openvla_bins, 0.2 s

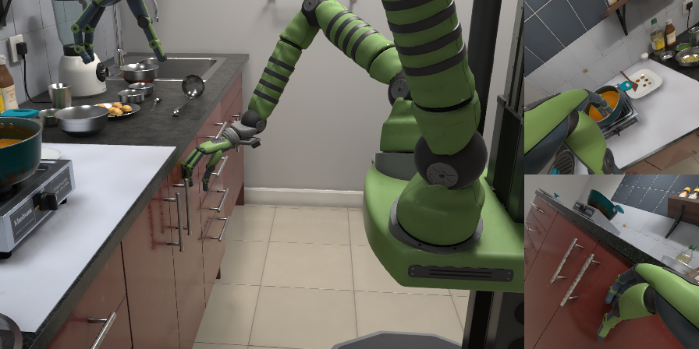R -185 27 1665, -38 92 12, -77 -24 -59, 40, tips 15 13 147, 23 68 144, 6 67 144. L -252 -218 1048, 1 93 37, 99 3 -10, 118, tips 15 27 141, 23 -110 144, 6 -110 144. Camera 1363, -1 -93 -37

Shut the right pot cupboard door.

143 124 131 128 128 128 88 128 128 128 128 128 128 128 128 128 128 128 128 128 128 128 255 128 128 128 128 128 128 128 128 128
